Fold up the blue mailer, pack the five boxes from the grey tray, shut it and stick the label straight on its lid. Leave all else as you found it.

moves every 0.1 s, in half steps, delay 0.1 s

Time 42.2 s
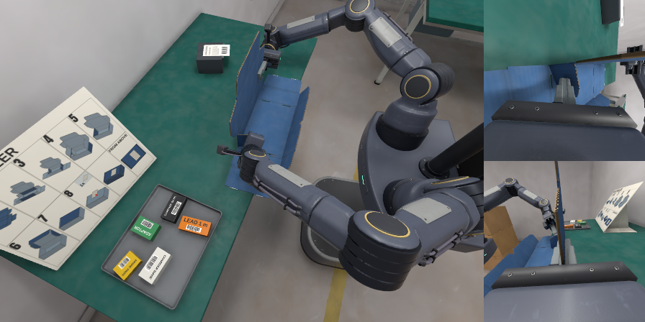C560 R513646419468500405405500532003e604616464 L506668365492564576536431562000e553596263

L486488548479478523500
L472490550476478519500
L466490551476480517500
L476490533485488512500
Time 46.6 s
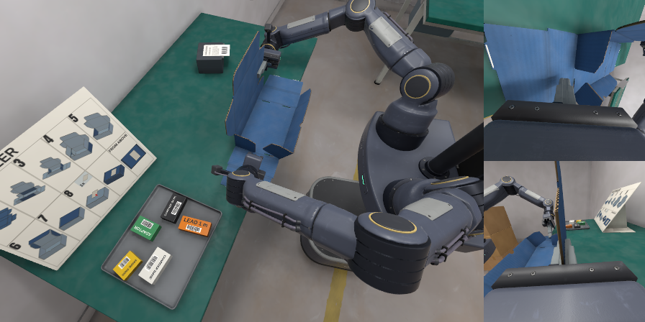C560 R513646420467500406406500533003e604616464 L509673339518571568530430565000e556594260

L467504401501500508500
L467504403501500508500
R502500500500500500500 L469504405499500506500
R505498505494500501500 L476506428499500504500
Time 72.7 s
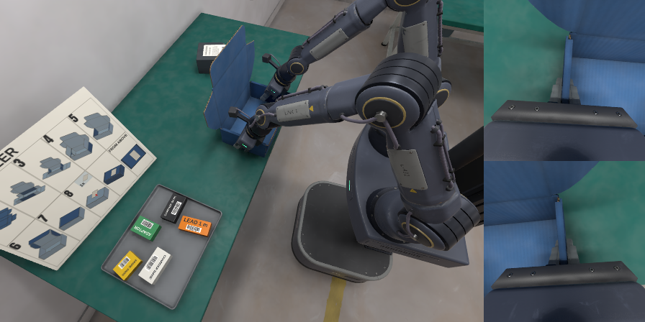C560 R519675422458588521545500589009e585561389 L491675366458588521545500589009e552567314

B543547450
B541544453
R504498501 B537540458
B530533465
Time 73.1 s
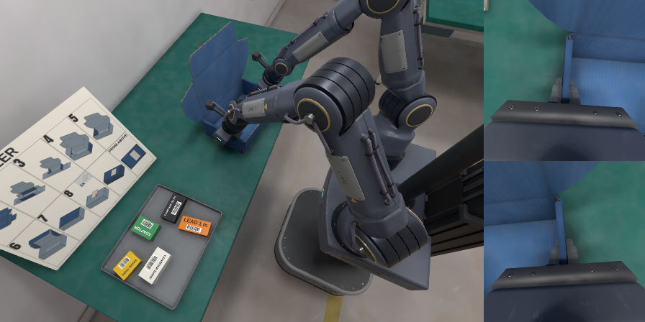C560 R510675425461588527557500582009e572561383 L475675373461588527557500582009e529567313

B522525473
B514516483
hold
hold
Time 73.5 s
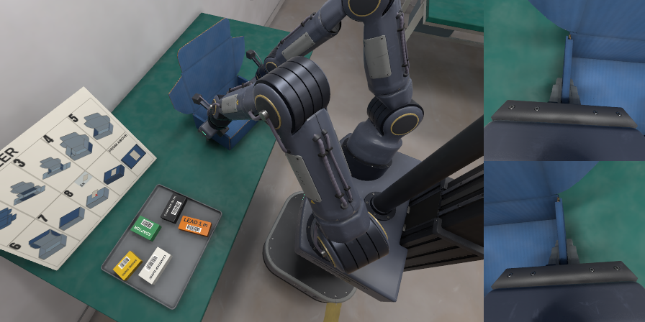C560 R506675427463588529563500578009e566561381 L468675378463588529563500578009e520567314

hold
hold
hold
hold
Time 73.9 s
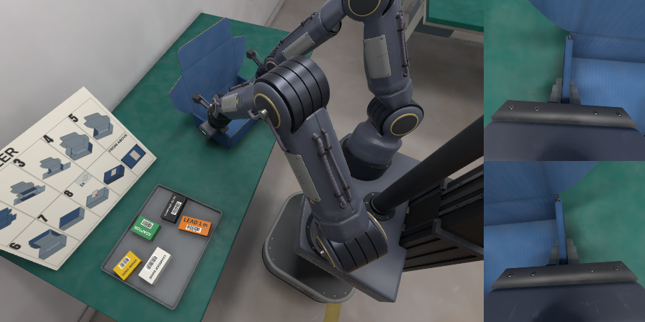C560 R507675427463588529563500578009e566561381 L468675378463588529563500578009e520567314

hold
R489498465500494500500 L500498458500494500500
R477498432500486500500 L501498415500486500500
R472498413502484500500 L502498393500484500500
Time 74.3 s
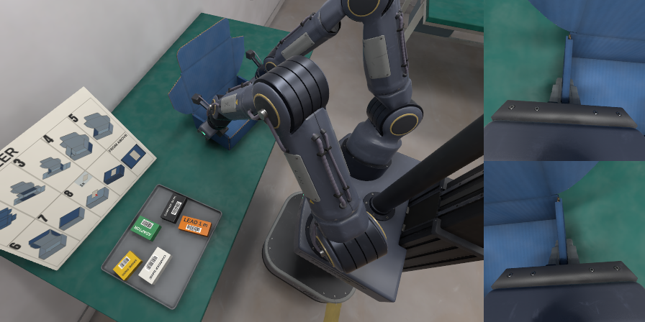C560 R506675425463588528561501579009e566561380 L468675375463588528562501579009e520566313

R475500415500486500500 L503498397500484500500
R473500419500484500500 L501500401500484500500
R474502423500486500521 L502500407500486500521
R486506451500492500500 L502504441500492500500
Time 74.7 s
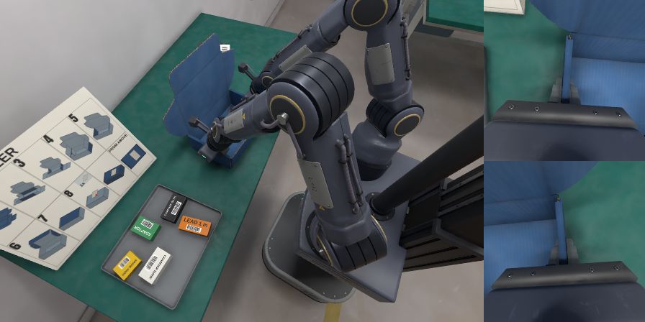C560 R499675405459588524550500586009e563560368 L468675351459588524550500586009e526559305

R496510482 L503508477
hold
hold
hold
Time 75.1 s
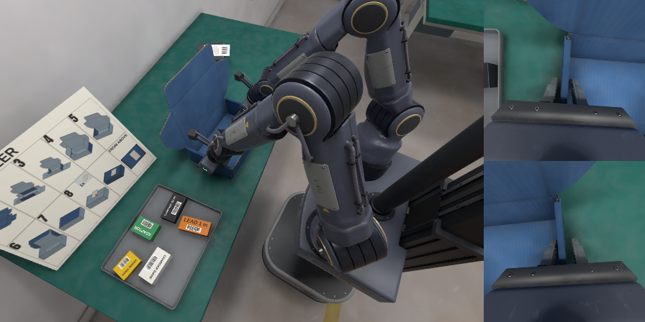C560 R497676401459588522548500587030e562561367 L468676346459588523549500587030e526559305

R500496500500500498500 L502496500
R500464500492500487500 L511468494
R500428500484498474500 L523436489
R502408500482500468500 L530418486
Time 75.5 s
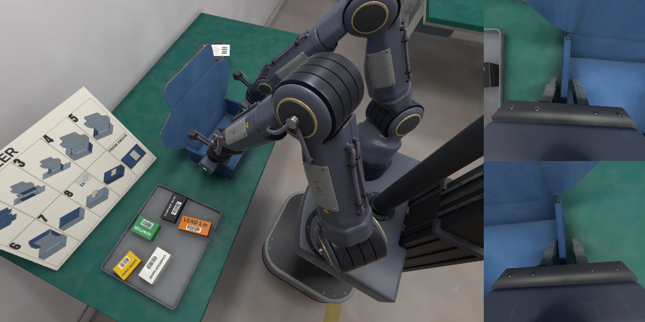C560 R497672401465592519548500588030e566558369 L469672345459588523549500587030e529555298

R504412501482496470540 L526420482500498500532
R510436513486480488540 L509424475499488496500
R514462528491466507540 L491430461501476492500
R519476534494458519540 L478456442504460487500
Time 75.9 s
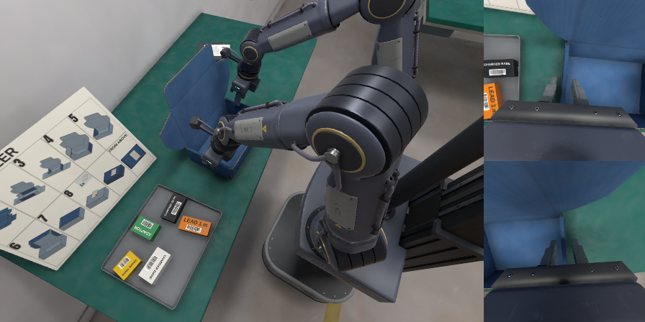C560 R498656403478597506540504592035e574556377 L473655340459589521544499590032e535550282

R518478532495454523533 L470486425506448483500
R518478532495454523500 L465500418506444481500
R518478532493454523500 L465500416505442479500
R514474526493454523500 L469500417506442481500
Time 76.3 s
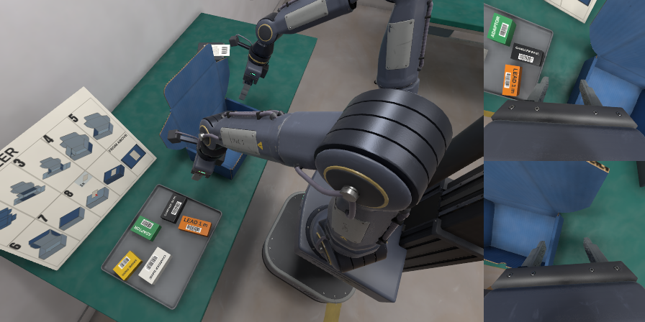C560 R502652410463593492507511599075e586555391 L466652325465593510507492599062e533550277

R511470525495456523500 L469500417504444481500
R507464523495454523500 L469500415506444481500
R501458520495454521500 L469500419506444481500
R488448518493456521500 L469500419506444481500
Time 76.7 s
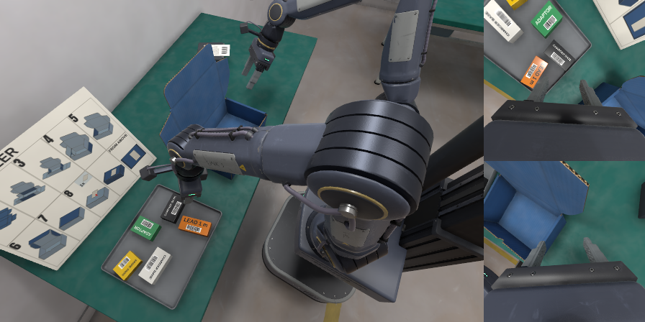C560 R504645415454585474472514595075e592558400 L459652307476597502465490593062e530551275

R480438515493456523500 L467500420506442481500
R475434509495456521500 L469500421504444483500
R473428510495454523500 L469500419504444481500
R471430508493454521500e460532530 L469504419506446481500
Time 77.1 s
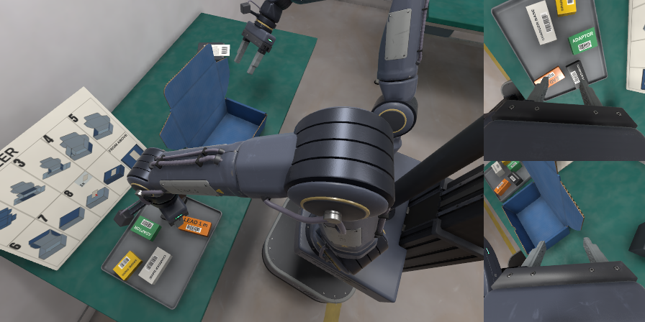C560 R499632418453576455441511580075e589563407 L452652290490600498428494570062e523554276

R471432508493456521500e451538529 L467508420506452485500
R471430506493456521500 L465520416503472492500
R475434507495458521500 L465530416
R484458504496474515500 L477522445
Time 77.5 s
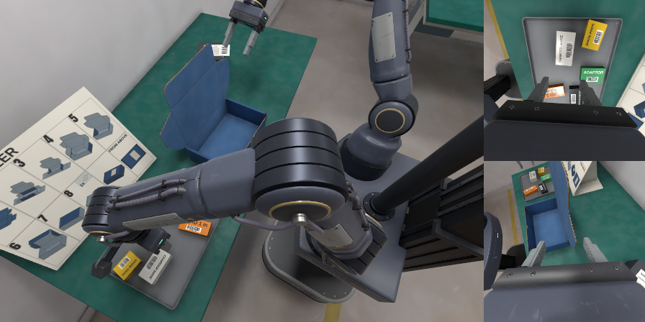C560 R493617420460566437417503556075e579572413 L445655273500600500412500547062e513560275

L491508479
hold
R502500500500500500500
hold
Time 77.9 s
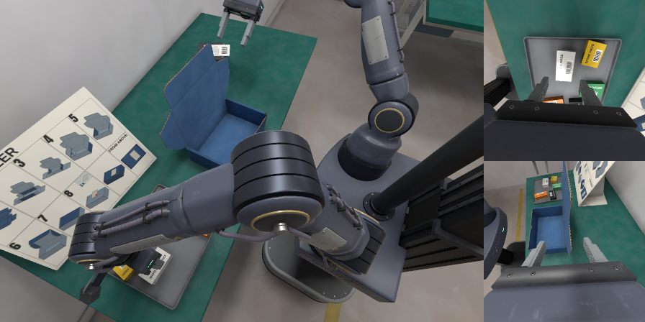C560 R491614421462564433413500549075e577573414 L443657268500600500412500547062e511561275

hold
hold
hold
R504498499 L502498502
hold
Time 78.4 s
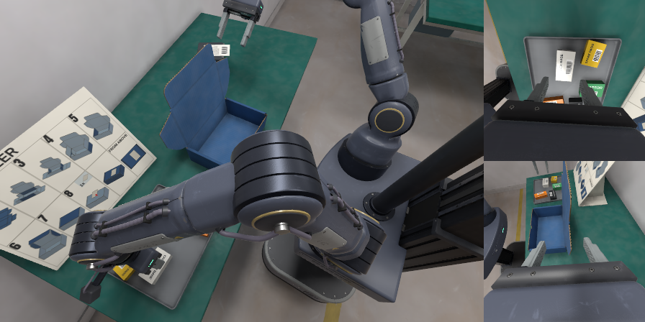C560 R491614421462564433413500549075e577573414 L443657268500600500412500547062e511561275

L504498501
hold
L502498500
hold
L500518498
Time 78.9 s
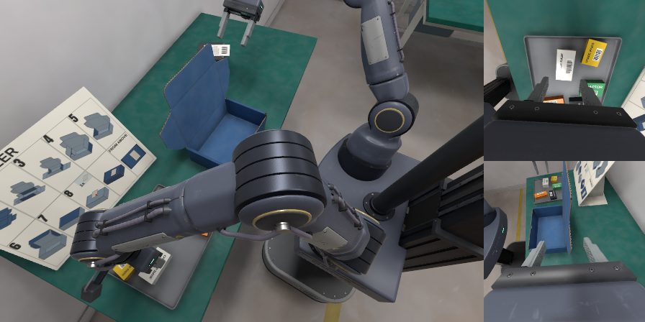C560 R491614421462564433413500549075e577573414 L443657269500600500412500547062e511561275

L497552496
R502500498 L497570496
L500564498
L502554500
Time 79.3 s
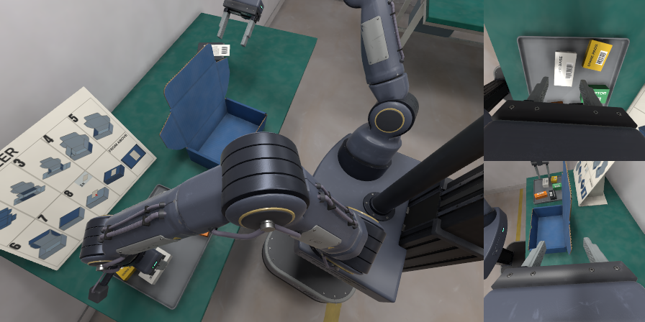C560 R491614421462564433413500549075e577573414 L442666268500600500412500547062e507564276

L502550498
L502536498
L502518500
hold
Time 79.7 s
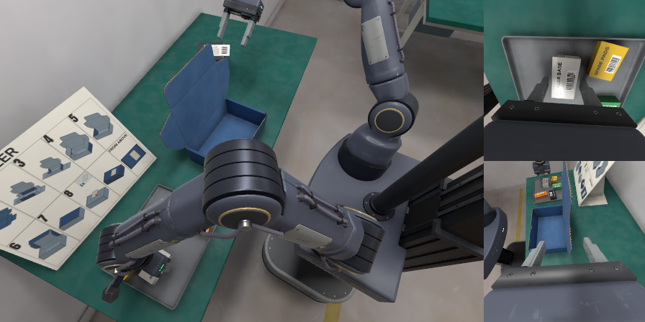C560 R491614421462564433413500549075e577573414 L442677268500600500412500547062e502568277

hold
L502498500500500500460
L502498500500500500460
L502498500500500500460
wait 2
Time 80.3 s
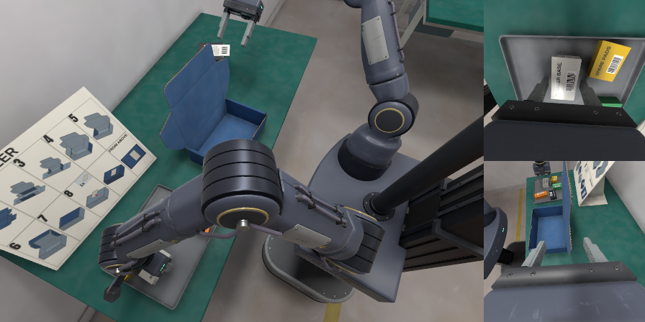C560 R491614421462564433413500549075e577573414 L442678268500600500412500547055e502568277

L502498498500500500460
L502498498500500500490
L500498500500500500490
L500498500500500500490
L502498500
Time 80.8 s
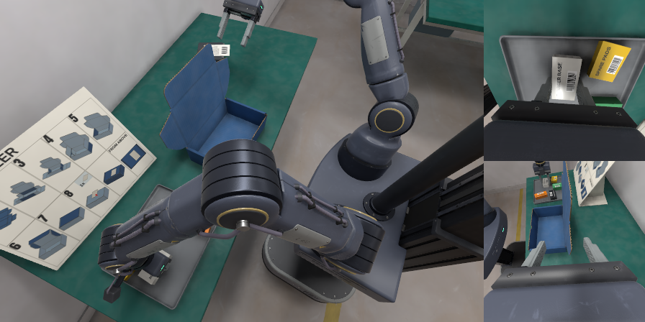C560 R491614421462564433413500549075e577573414 L442678268500600500412500547045e501568277

hold
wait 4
L505458507500506500500
L511418521500514500500
L524394545500530502500
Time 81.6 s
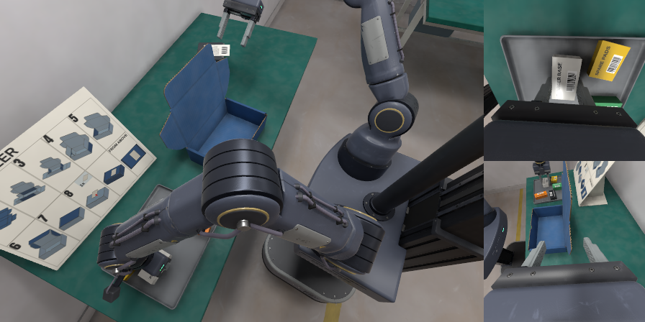C560 R491614421462564433413500549075e577573414 L442672269500600500413500550045e506564277

L537398570500544500500
L548420592500550500500
L555446608500550500500
L560474617500548498500
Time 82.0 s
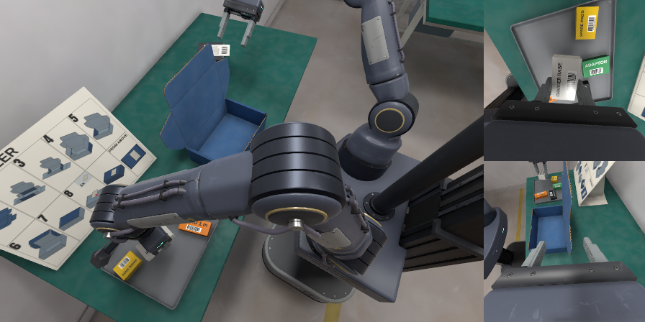C560 R492614421462564433413500549075e577573414 L451654285499600500433500574045e520556275

L563490623500546498500
L562498621500544500500
L563498625500546500500
L563498625502546500500
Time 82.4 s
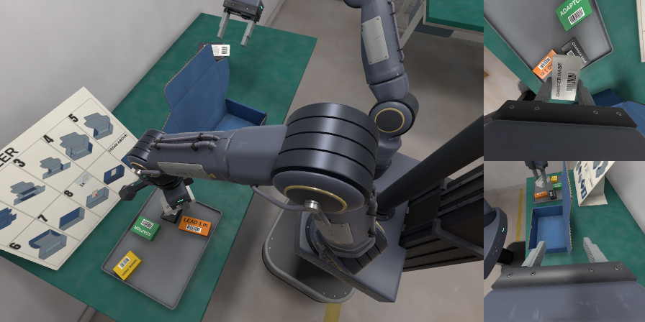C560 R491614421462564433413500549075e577573414 L464652311500600499462500592045e524554281

L560498621502544500500
L562500621502544500500
L563500623500544500500
L562498621500544500500
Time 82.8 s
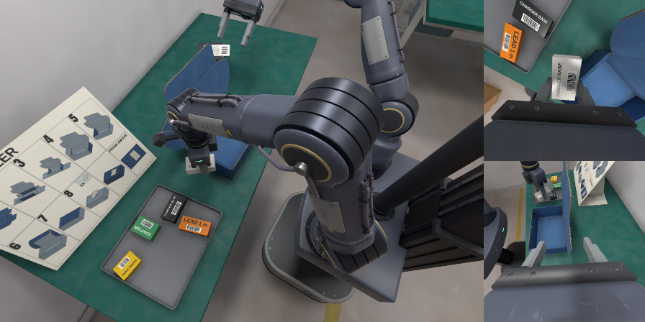C560 R492614421462564433413500549075e577573414 L476652338500600500494500600045e526555291

L563498623502546500500
L562498619502544500500
R502498498 L562502619500544500500
L557514612500542500500
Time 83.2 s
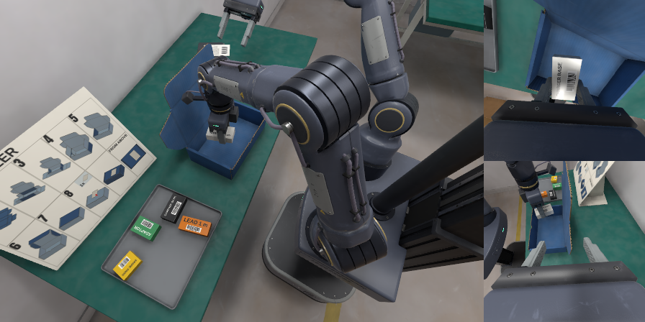C560 R492614421462564433413500549075e577573414 L490652364500600499527501596045e527559306

L549530598502538500500
L530556563502524500500
L513576524
L502588502
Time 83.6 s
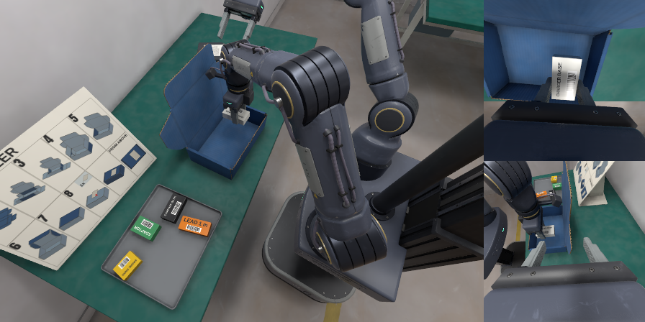C560 R492614421462564433413500549075e577573414 L498658381500600499548501588045e527565317

L501586496
L499562496
L499534496502500500514
L500514498502500500509
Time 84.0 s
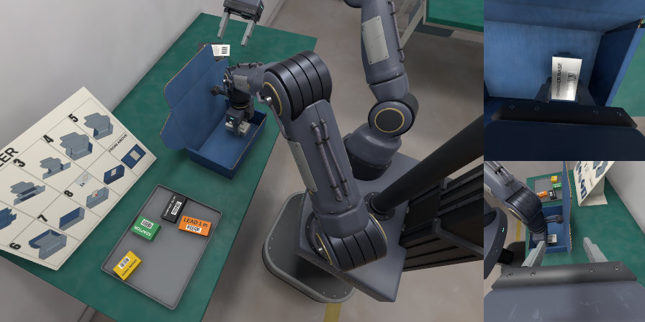C560 R492614421462564433413500549075e577573414 L499676382500600499548501588045e524571323

L502506498
hold
hold
hold
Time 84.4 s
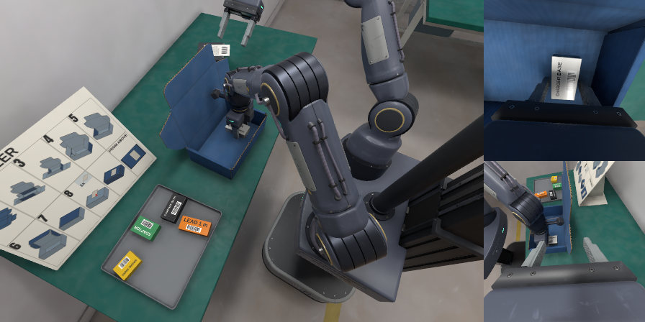C560 R492614421462564433413500549075e577573414 L499678382500600500548500588054e523572324

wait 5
L499498496
hold
hold
hold
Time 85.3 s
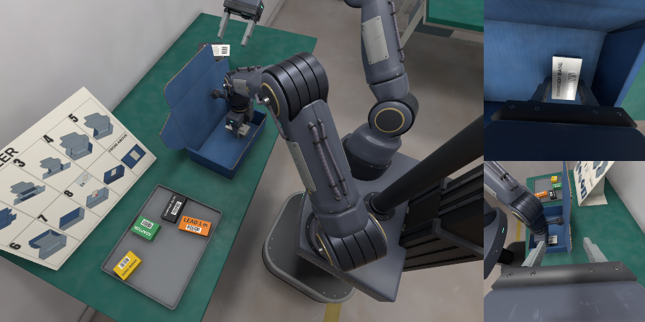C560 R492614421462564433413500549075e577573414 L498678382500600500548500588054e523572323

L500446498
L499394494500500500508
L489376477500506500500
L476398455500514500500
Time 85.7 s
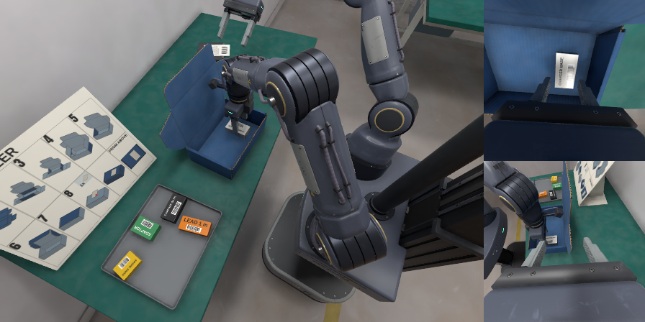C560 R492614421462564433413500549075e577573414 L498664381500600500548500588054e525568319

L456434423500524500500
L444472398500534500500
L436492385500540500500
L436498385498540500500
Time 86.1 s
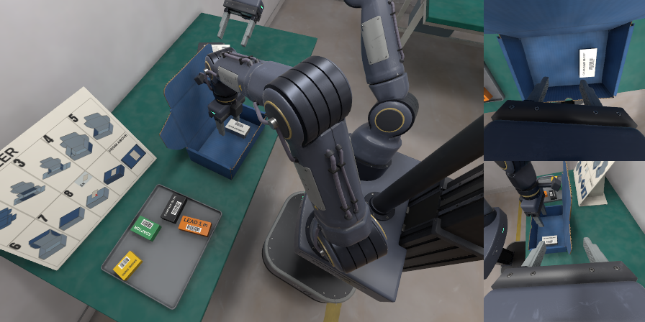C560 R492614421462564433413500549075e577573414 L486652361500600501568499574062e522559299

L437500387498538500500
L437500387500538500500
L437498389500538500500
L437498389500538502500
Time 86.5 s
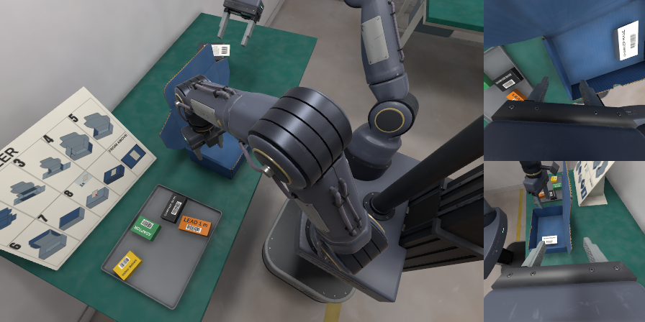C560 R492614421462564433413500549075e577573414 L474652340500600501584499554062e518558287

L437500391500538502500
L436502394498540500500
L445506419498546500500
L457510447500554500500
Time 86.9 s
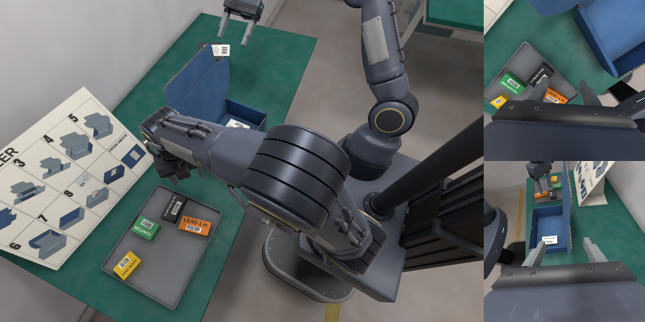C560 R492614421462564433413500549075e577573414 L460653318500600500596500528062e516558275

L465512466500558502500
L468514472500558502500e479514497
L466514472500560502500
L466514474500556500500
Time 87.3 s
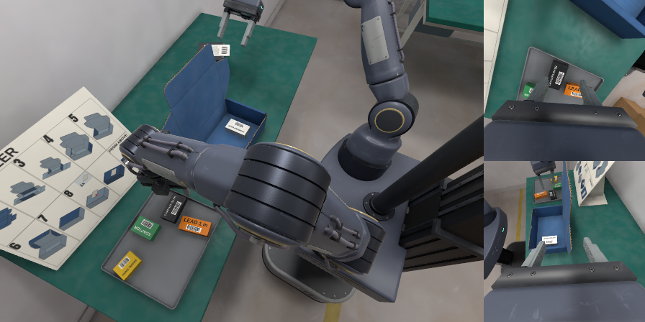C560 R492614421462564433413500549075e577573414 L452656310500600501599500486062e511561271

L480508483498534500500
hold
L502498500500502502500
hold
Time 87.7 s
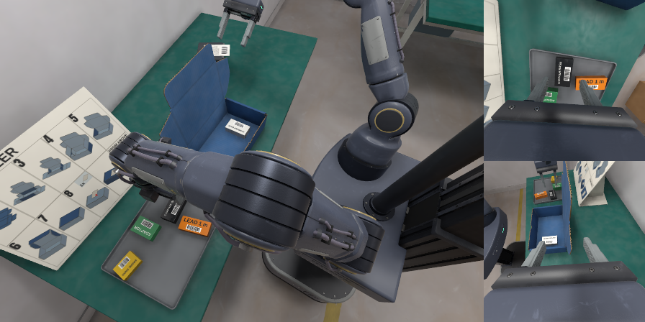C560 R492614421462564433413500549075e577573414 L449657308500600500594500466062e508563270

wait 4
L502498502
hold
hold
hold
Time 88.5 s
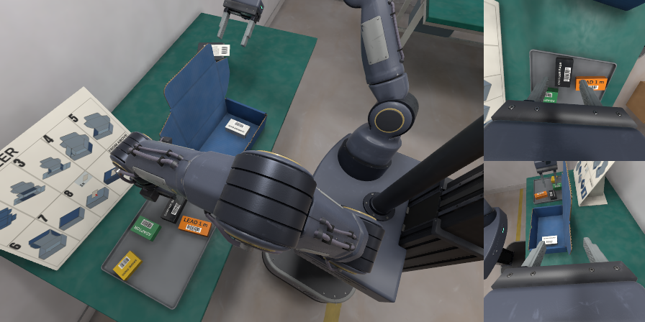C560 R492614421462564433413500549075e577573414 L449657308500600500594500465062e508563270

L500534498500498500500
L497568496500496500500
L497574496
L500558498
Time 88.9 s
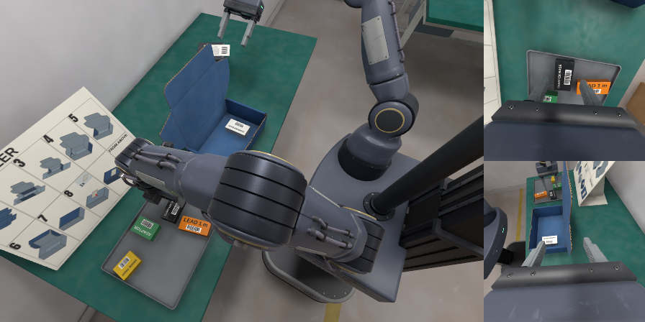C560 R492614421462564433413500549075e577573414 L448667308500600500594500467062e504566272

L502550500
L502546500
L502528498
L502508498
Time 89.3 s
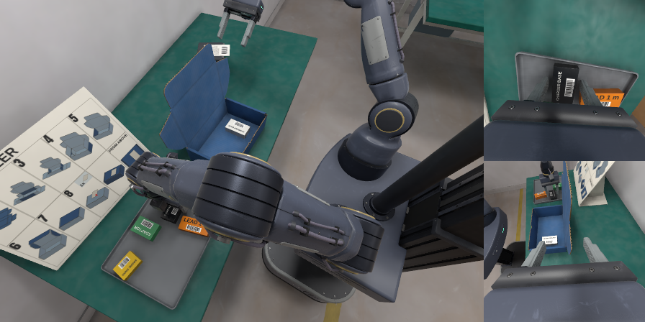C560 R492614421462564433413500549075e577573414 L448676308500600500594500467062e500569274

hold
L502498500500500500460
L502498500500500500460
L502498500500500500460
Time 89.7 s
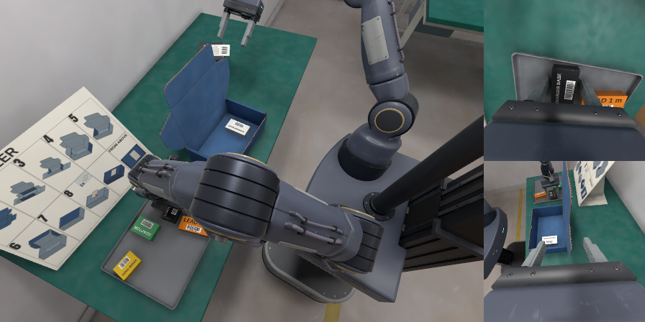C560 R492614421462564433413500549075e577573414 L448678307500600500594500467062e500570274

L502498500500500500460
L502498500500500500460
L500498500500500500490
L500498500500500500490
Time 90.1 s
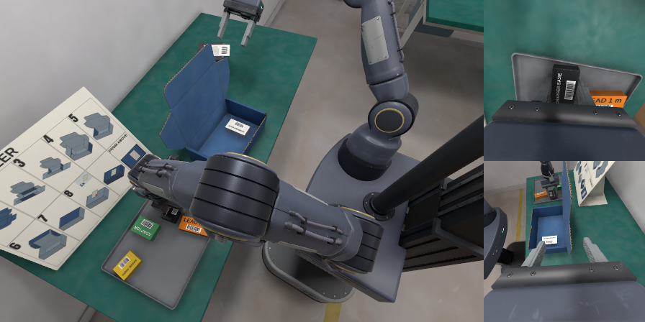C560 R492614421462564433413500549075e577573414 L448678308500600500594500467045e500570274

L502498500500500500490
hold
L502498498
hold
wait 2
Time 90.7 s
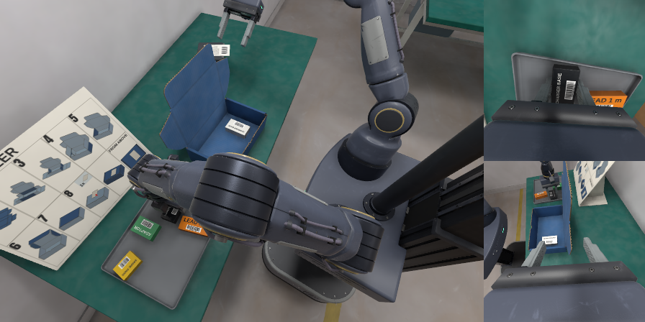C560 R492614421462564433413500549075e577573414 L448678307500600500594500467045e500570274

L502460500
L502424502500496500500
L511416507500484502500
L520434512500472500500
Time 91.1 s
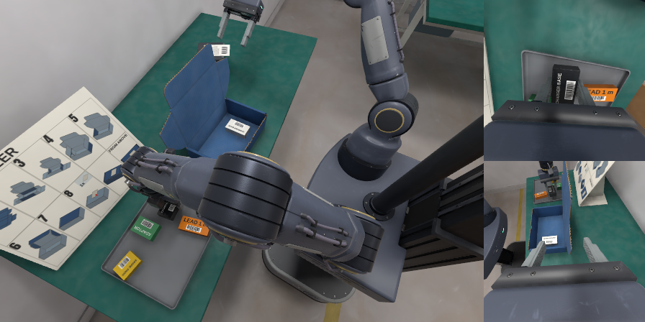C560 R492614421462564433413500549075e577573414 L449666308500600500596500472045e505565272

L524448515500454500500
L527460519500442500500
L531470522500438498500
L533472524500436500500
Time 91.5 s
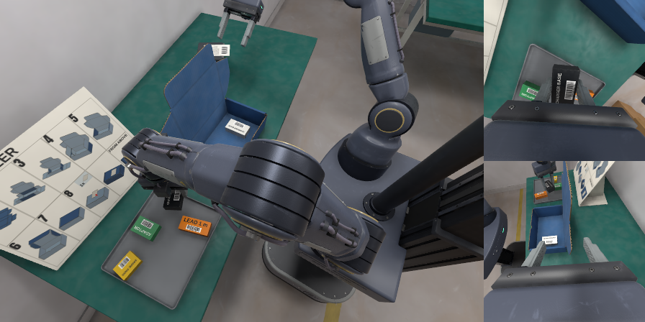C560 R492614421462564433413500549075e577573414 L454657312500600500599500510045e512561273

L534474526500434500500
L535478536500436500500
L545482567500446500500
L560486603500456500500
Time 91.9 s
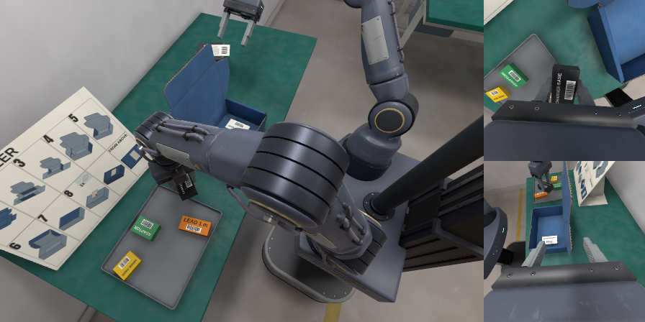C560 R492614421462564433413500549075e577573414 L462652321499600500585501553045e517558277

L566492620500462498500
L567498626502462498500
L565500625502462500500
L563500623502462500500
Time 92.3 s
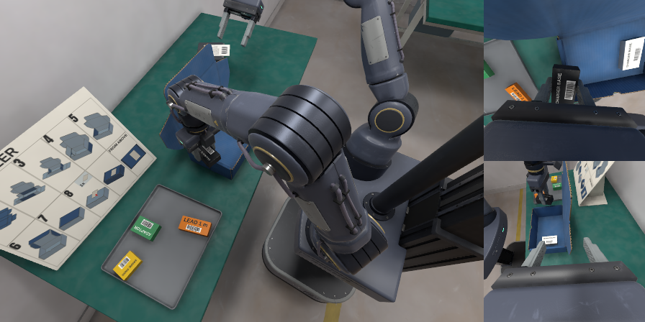C560 R492614421462564433413500549075e577573414 L476652348500600500567500574045e519558292

L560510619500462500500
L554528606500466500500
L535556566502478500500
L516578528
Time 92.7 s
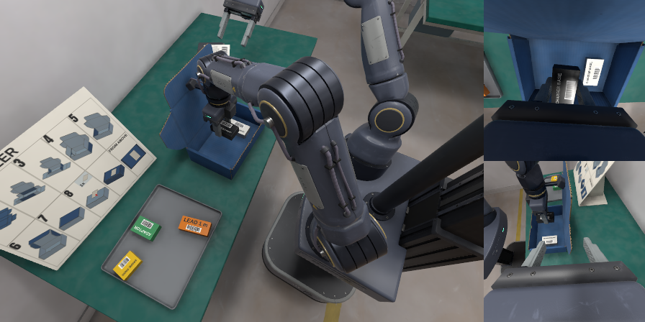C560 R492614421462564433413500549075e577573414 L486658369500600499548501587045e522563309

L504590503
L502588498
L501564496
L499534496500500502514
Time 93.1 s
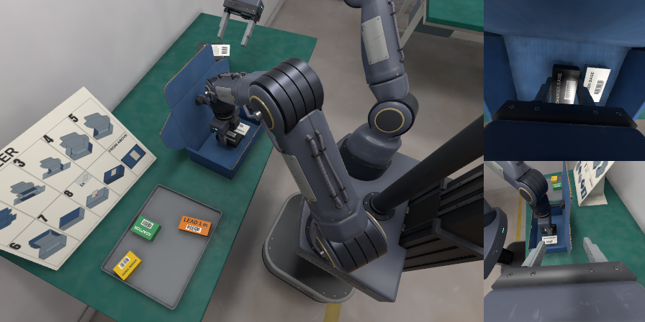C560 R492614421462564433413500549075e577573414 L487676370501600500548500588045e518569315

L499516496500500502509
hold
L500500498
hold
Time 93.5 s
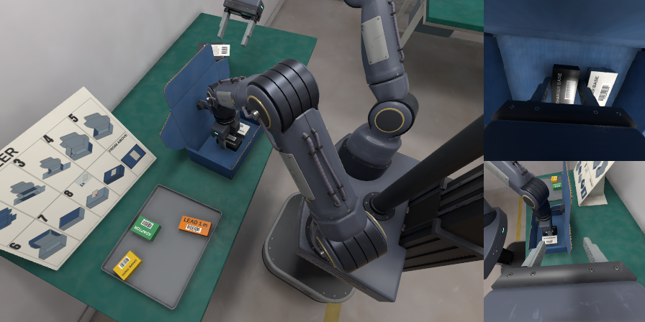C560 R492614421462564433413500549075e577573414 L487678370500600500548500588054e518570316

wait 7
L499500496
hold
hold
L502498498
L502488498
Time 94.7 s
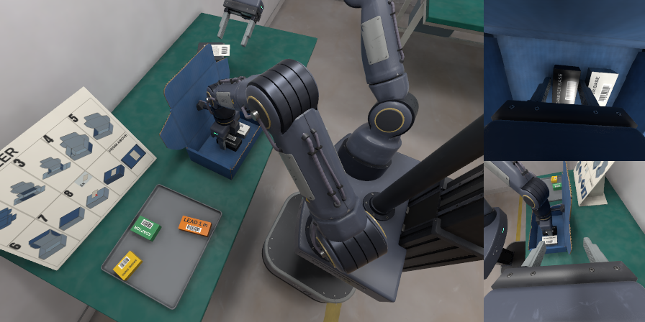C560 R492614421462564433413500549075e577573414 L487678370500600500548500588054e517570316

L502442500
L499394494500500500510
L488380473
L475396445
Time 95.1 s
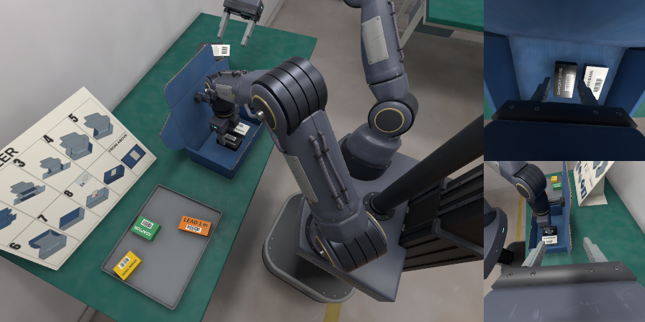C560 R492614421462564433413500549075e577573414 L487667369500600500548500588054e520566312

L458438413500498500500e504468435
L447476388
L439496377500496500500
L439500375
